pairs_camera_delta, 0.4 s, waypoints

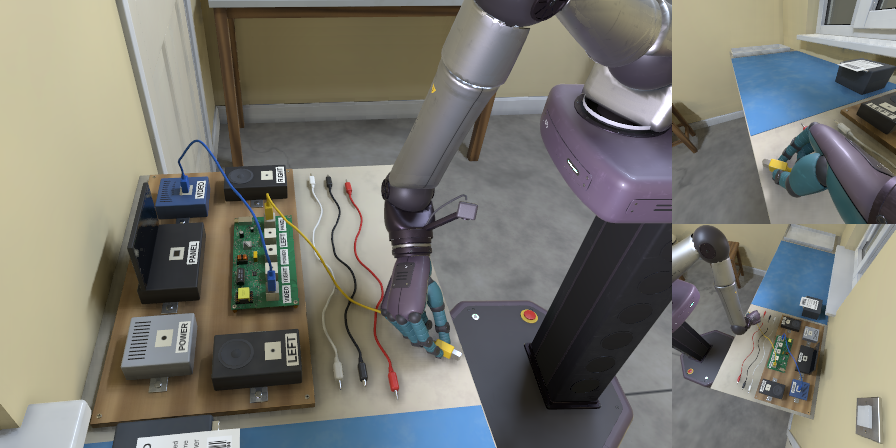R 155 179 764, 48 83 30, -56 55 -62, 1, tips 16 36 125, 16 59 126, 7 44 65, -10 41 57, -21 41 52. Base. Camera 656, 3 -74 -68

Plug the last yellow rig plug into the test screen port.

position x=+0 y=-3 z=-5 rotation rx=+17.0 ry=+7.7 rz=-7.7 grip=-1 thumb thumb_x=+1 thumb_y=+15 thumb_z=-5 index index_x=+3 index_y=-14 index_z=-5 middle middle_x=+0 middle_y=+1 middle_z=-2 ring ring_x=+0 ring_y=+0 ring_z=-1 little little_x=+0 little_y=+0 little_z=+0 | base forward=+0 left=+1 turn_left=+0.0
